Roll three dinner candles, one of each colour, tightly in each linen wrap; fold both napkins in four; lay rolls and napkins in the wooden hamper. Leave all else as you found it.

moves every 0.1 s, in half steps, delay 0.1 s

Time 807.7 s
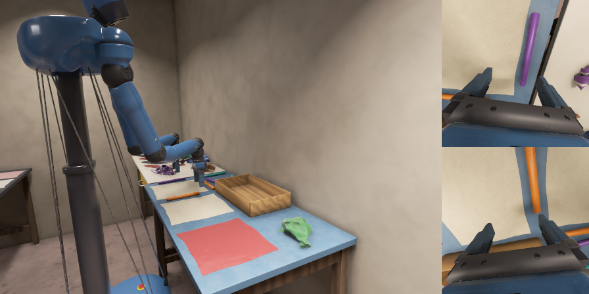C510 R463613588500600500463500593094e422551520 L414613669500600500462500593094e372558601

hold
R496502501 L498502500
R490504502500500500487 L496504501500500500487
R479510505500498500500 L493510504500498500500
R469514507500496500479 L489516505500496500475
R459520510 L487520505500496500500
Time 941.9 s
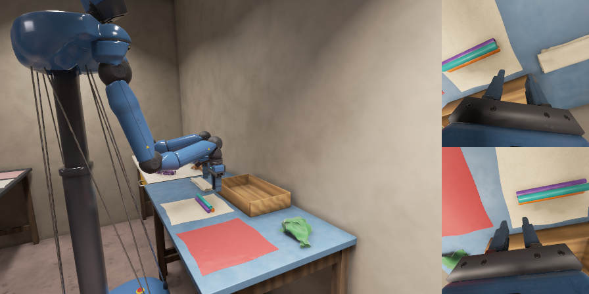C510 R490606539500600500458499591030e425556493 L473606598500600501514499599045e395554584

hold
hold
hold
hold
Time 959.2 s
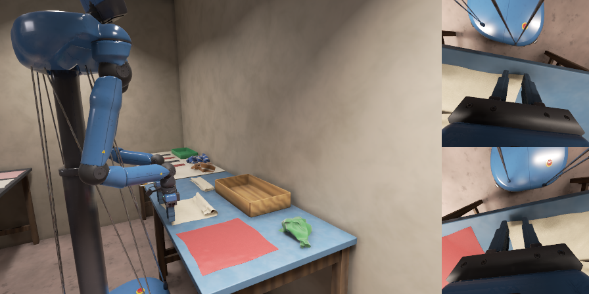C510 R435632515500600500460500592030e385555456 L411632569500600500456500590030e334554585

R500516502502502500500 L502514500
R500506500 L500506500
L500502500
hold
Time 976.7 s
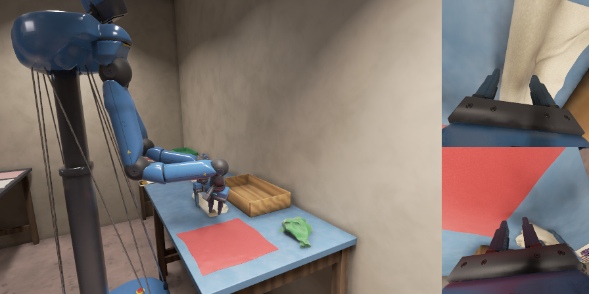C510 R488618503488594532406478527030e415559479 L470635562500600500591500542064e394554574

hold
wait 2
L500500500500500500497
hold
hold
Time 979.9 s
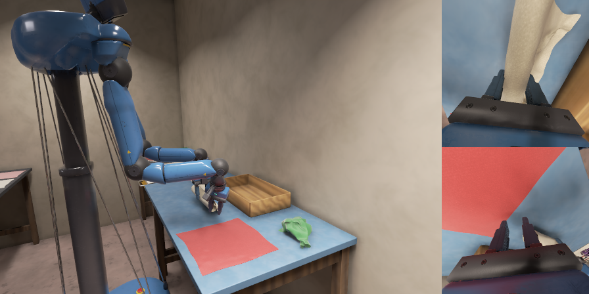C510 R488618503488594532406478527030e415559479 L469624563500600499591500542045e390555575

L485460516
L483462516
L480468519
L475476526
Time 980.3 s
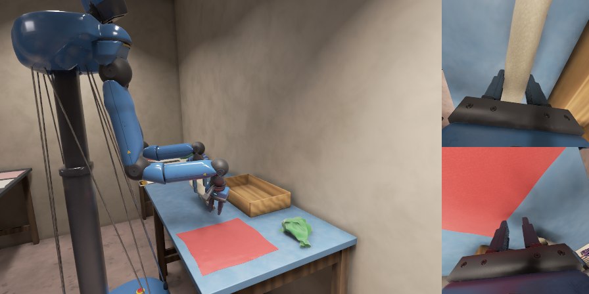C510 R488618503488594532406478527030e415559479 L465615566500600499591500542045e386557576

L471484533
L466492539
L464498541
L463500544
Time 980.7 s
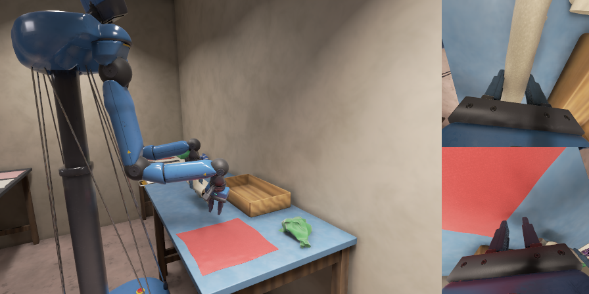C510 R488618503488594532406478527030e415559479 L459613574500600499591500542045e380558578

L461498544502500500500
L463498544
L463498544
L463498544
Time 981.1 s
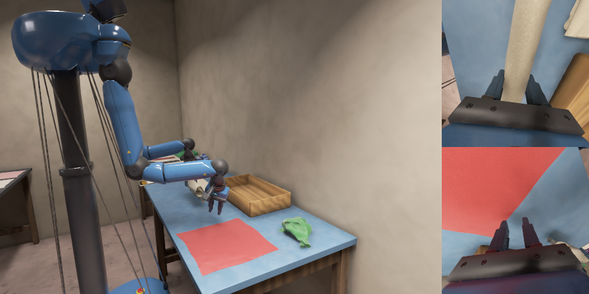C510 R488618503488594532406478527030e415559479 L450613584501600500591500542045e371559579

L463500544
L463500544
L463498544
L463498544
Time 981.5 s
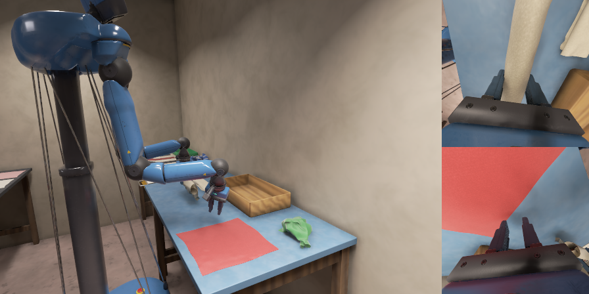C510 R488618503488594532406478527030e415559479 L442613594501600500591500542045e364560579

L463498544
L461500544
L463498544
L463498544
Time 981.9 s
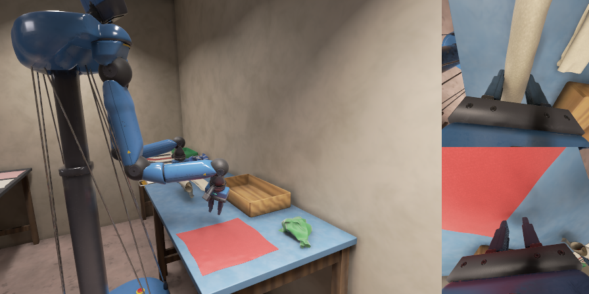C510 R488618503488594532406478527030e415559479 L434613603501600500591499542045e359559577

L463498544
L464500541
L466502541
L466502541
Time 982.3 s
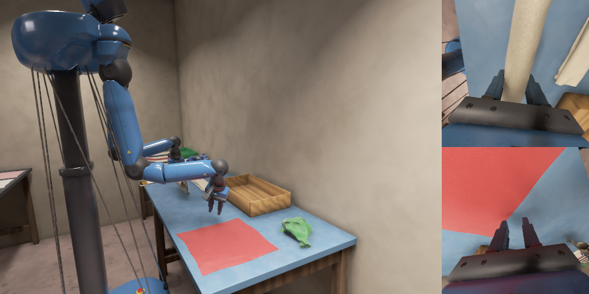C510 R488618503488594532406478527030e415559479 L426613613501600500591500542045e356559575

L468502540
L470502538
L470502538
L470502538
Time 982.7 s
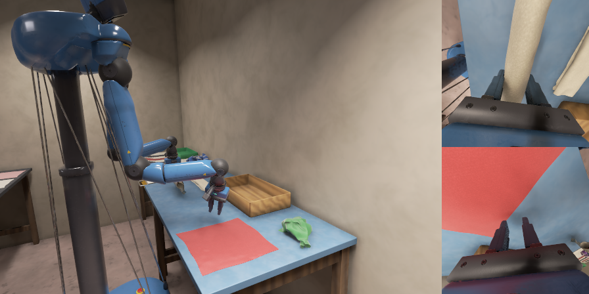C510 R488618503488594532406478527030e415559479 L419614622501600500591500542045e356559573

L472504537
L479506534
L490508529
L505510523
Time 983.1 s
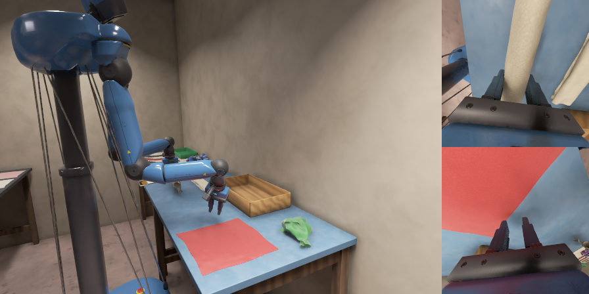C510 R488618503488594532406478527030e415559479 L414615629501600500591500542045e357559572

L517514519
L524516515
L527518512
L527520512
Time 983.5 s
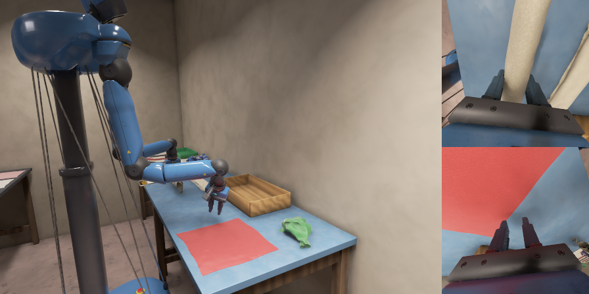C510 R488618503488594532406478527030e415559479 L418619633500600500591500542045e361559576

L528520514
L529522512
L529524512
L530524514
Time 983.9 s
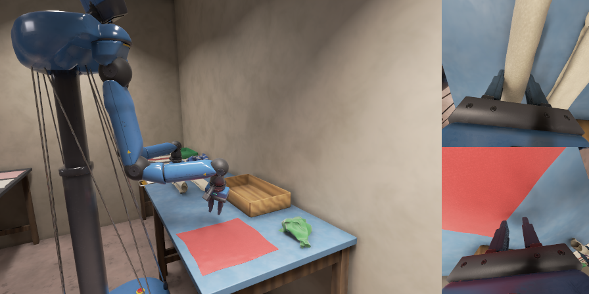C510 R488618503488594532406478527030e415559479 L424624636500600500591500542045e366559581

L530524514
L530524514
L527522512
L525520511
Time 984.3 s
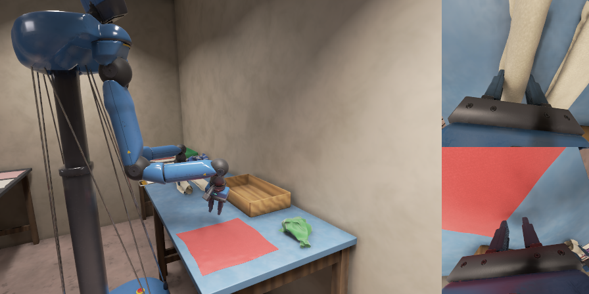C510 R488618503488594532406478527030e415559479 L431630639500600500591500542045e371559586

L523518511
L521514510
L516508507
L511504504
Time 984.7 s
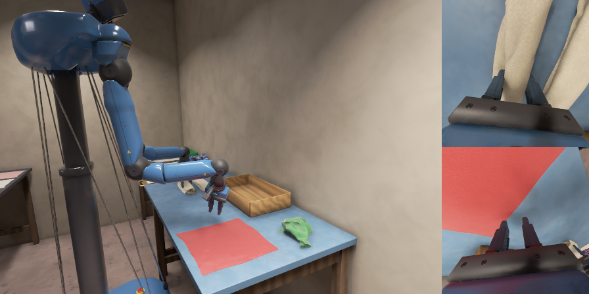C510 R488618503488594532406478527030e415559479 L436634641500600500591500542045e376558590

L505502503
L502500501
hold
L500500500
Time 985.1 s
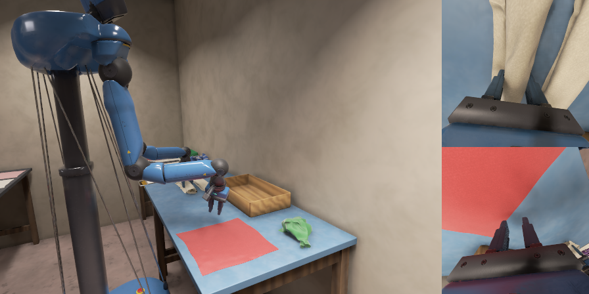C510 R488618503488594532406478527030e415559479 L437635642500600500591500542045e378558591

hold
hold
hold
hold
L500500500500500500511
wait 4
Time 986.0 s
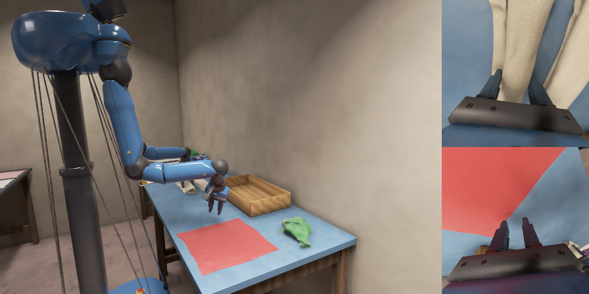C510 R488618503488594532406478527030e415559479 L437635642500600500591500542056e378558591

hold
L500492500
L500484500
L500474498
L500464498
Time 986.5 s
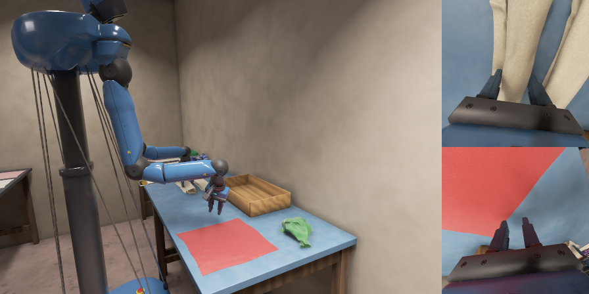C510 R488618503488594532406478527030e415559479 L437633642500600500591500542056e378558591

L500462500
L500466500500500500497
L504474501
L507484503
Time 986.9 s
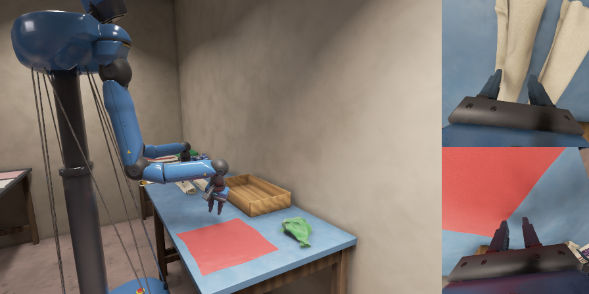C510 R488618503488594532406478527030e415559479 L437625642501600500591499542056e377558590

L507492504
L507498503
L507500503
L507500503
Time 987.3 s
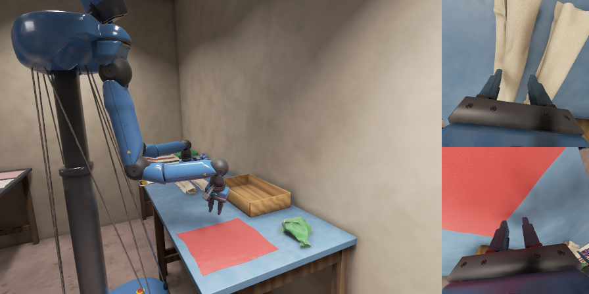C510 R488618503488594532406478527030e415559479 L439623643500600500591499542056e378558591

L507500503500500500497
L504500501500500500497
hold
L500500500500500500497
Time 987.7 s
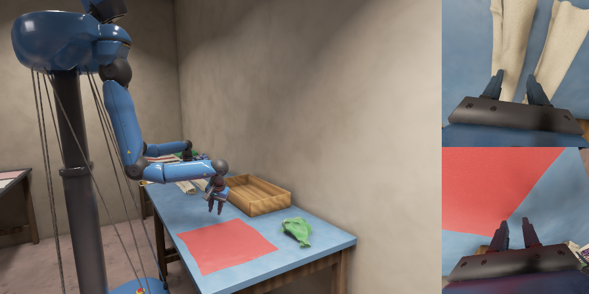C510 R488618503488594532406478527030e415559479 L440623643500600500591500542050e379557591

hold
L498500500500500500497
hold
L500500500500500500497
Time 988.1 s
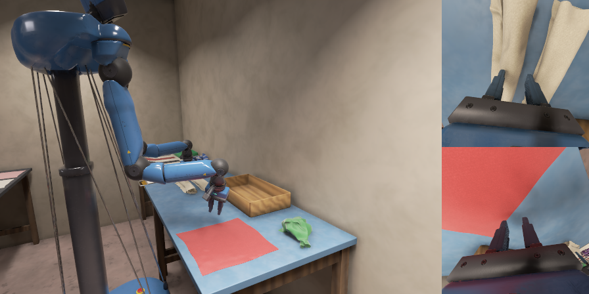C510 R488618503488594532406478527030e415559479 L440624643500600500591500542044e379557592

hold
L500500500500500500497
hold
L500498500500500500497
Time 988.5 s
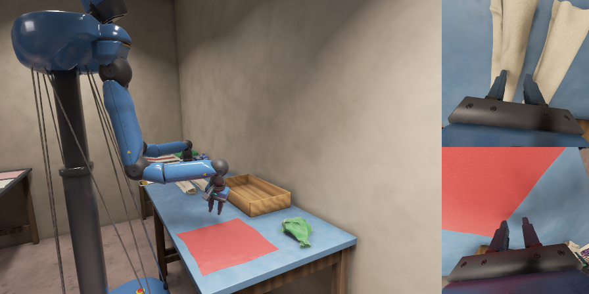C510 R488618503488594532406478527030e415559479 L440624643500600500591500542038e379557592

hold
L500500500500500500497
hold
L500500500500500500497
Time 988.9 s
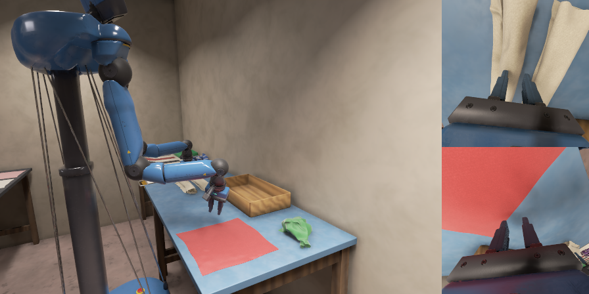C510 R488618503488594532406478527030e415559479 L440624643500600500591500542032e379557592

hold
L500502498500500500497
L498506499
L498510500500500500497
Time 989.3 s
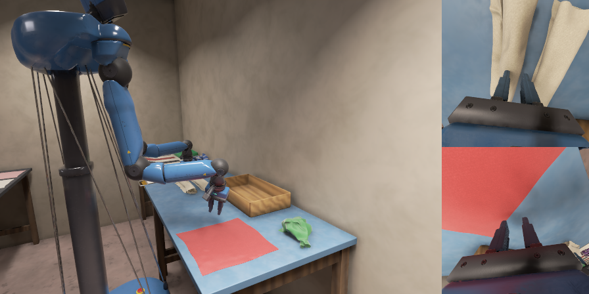C510 R488618503488594532406478527030e415559479 L440624643500600500591500542026e379557592

L500508502
L500504502500500500497
L500502500
L500502498500500500497
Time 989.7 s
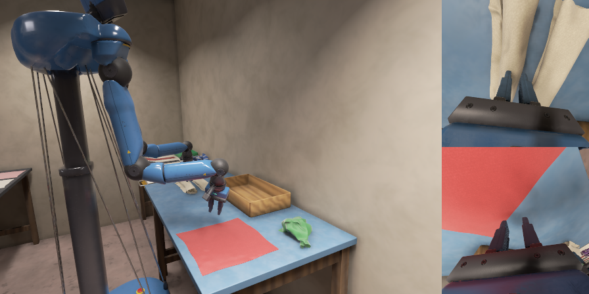C510 R488618503488594532406478527030e415559479 L440626643500600500591500542020e379557592

hold
L500500500500500500497
hold
hold
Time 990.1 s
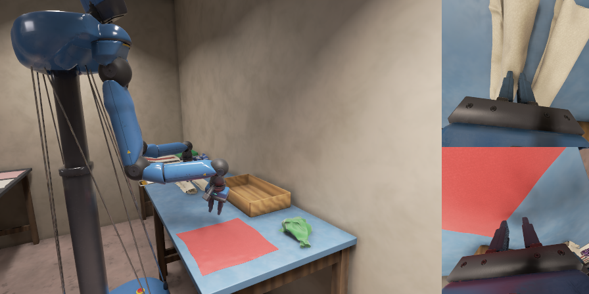C510 R487618503488594532406478527030e415559479 L440626643500600500591500542014e379557592

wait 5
L500502500
hold
L500504500
hold
L500506500
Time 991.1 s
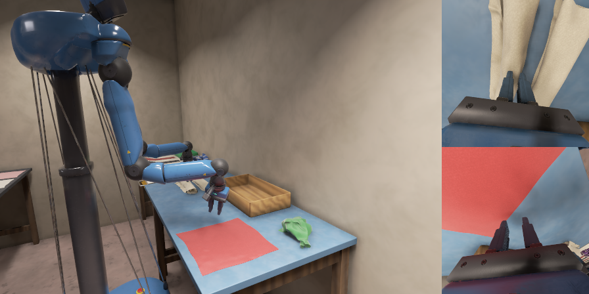C510 R487618503488594532406478527030e415559479 L440626643500600500591500542014e379557592

hold
L500500500
hold
hold
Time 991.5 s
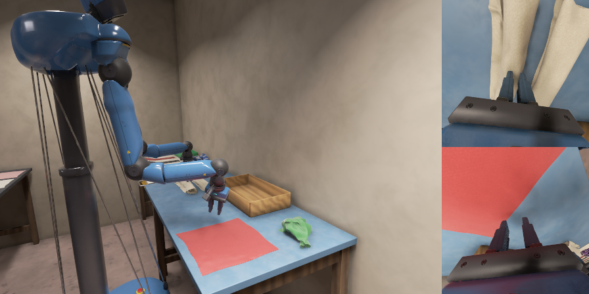C510 R487618503488594532406478527030e415559479 L440626643500600500591500542014e379557592

hold
hold
hold
L495500497
L490500494
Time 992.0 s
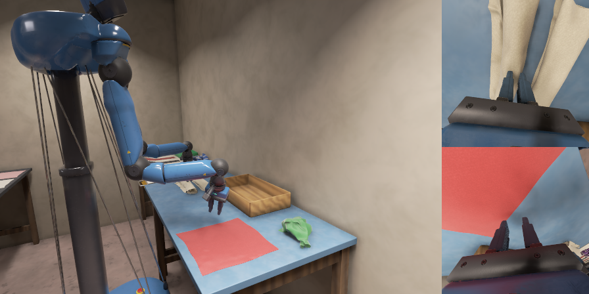C510 R488618503488594532406478527030e415559479 L440626643500600500591500542014e379557592

L488500494
L489498496
L489498496
L490498494
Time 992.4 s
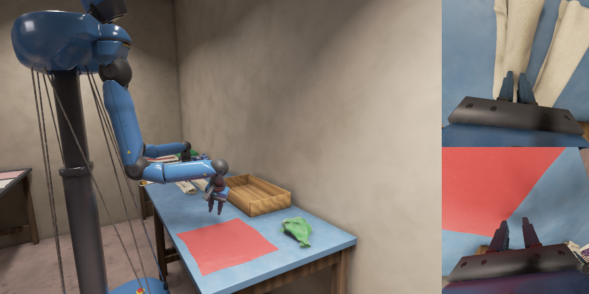C510 R488618503488594532406478527030e415559479 L438626642500600500591500542014e377558590

L490498494
L491500496
L489500496
L489500496
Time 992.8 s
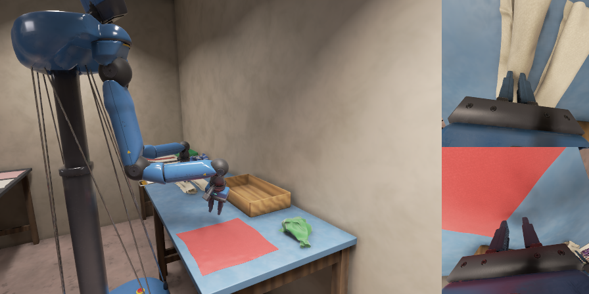C510 R488618503488594532406478527030e415559479 L436625641500600500591500542014e375558589

L488500494
L490500494
L491500496
L489500496
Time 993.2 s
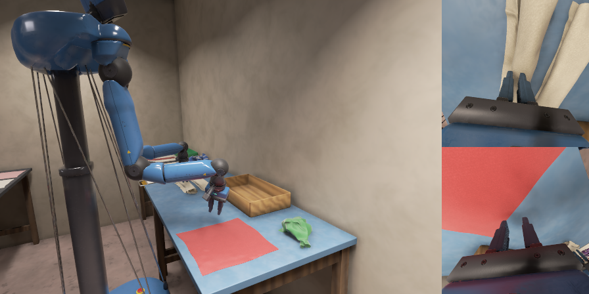C510 R488618503488594532406478527030e415559479 L433625640500600500591500542014e373559587

L488500494
L488502494
L489502496
L491500496
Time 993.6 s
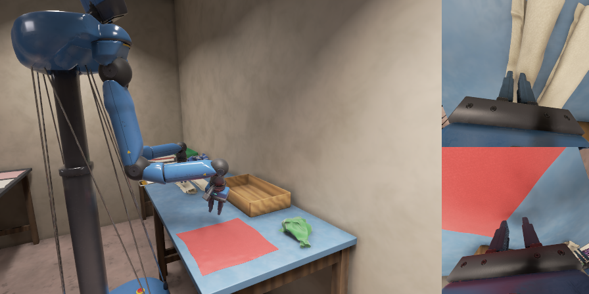C510 R488618503488594532406478527030e415559479 L431626639500600500591500542014e372559586

L490500494
L490500494
L493500497
hold
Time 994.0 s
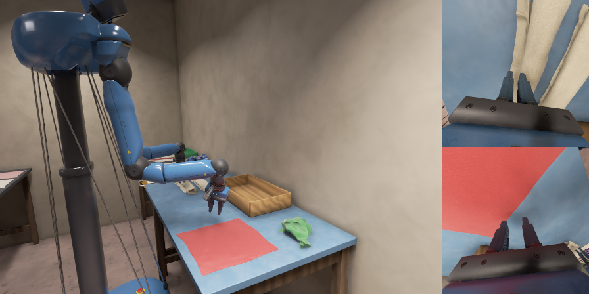C510 R488618503488594532406478527030e415559479 L429626638500600500591500542014e370559584

hold
L504494501
L509488504
L516488509
L525490511
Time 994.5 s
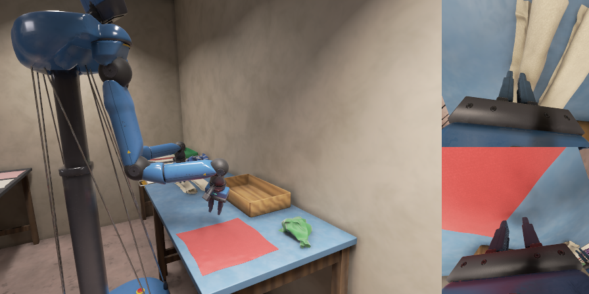C510 R488618503488594532406478527030e415559479 L429625638500600500591500542014e370559585

L532494513
L535498517
L532502515
L527506512
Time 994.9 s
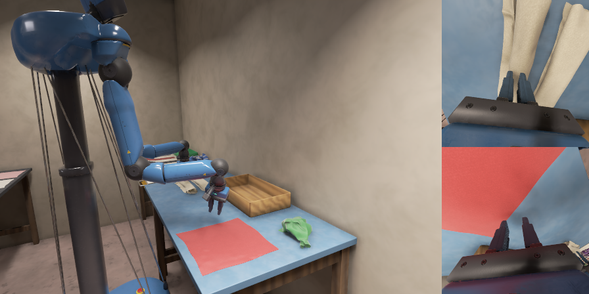C510 R488618503488594532406478527030e415559479 L436623641500600500591500542014e376558589

L518508508
L507508504
L502504501
L500502500
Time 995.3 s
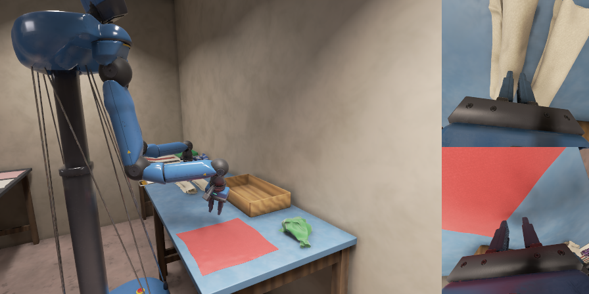C510 R488618503488594532406478527030e415559479 L440625643500600500591500542014e379557592

hold
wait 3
L500502500
L500504500
L500504500
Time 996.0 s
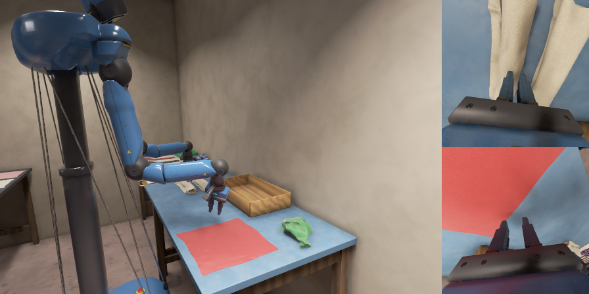C510 R488618503488594532406478527030e415559479 L440626643500600500591500542014e379557592

hold
L498504500
L496504499
L493504496
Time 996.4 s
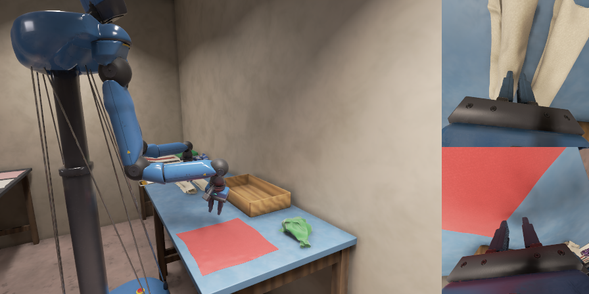C510 R487618503488594532406478527030e415559479 L440626643500600500591500542014e379557592

L491504496
L488504494
L488504494
L491504496
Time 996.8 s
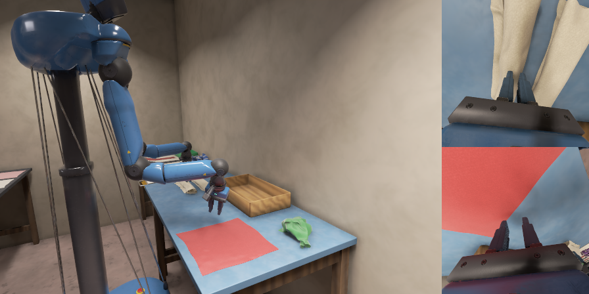C510 R488618503488594532406478527030e415559479 L438626642500600500591500542014e378557591

L491502496
L491502496
L491502496
L491502496
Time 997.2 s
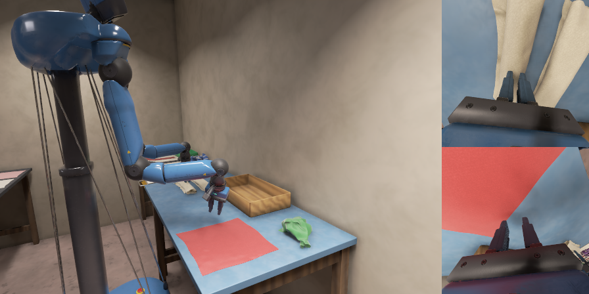C510 R488618503488594532406478527030e415559479 L436626642500600500591500542014e376558590

L491502496
L493502496
L493502496
L491502496
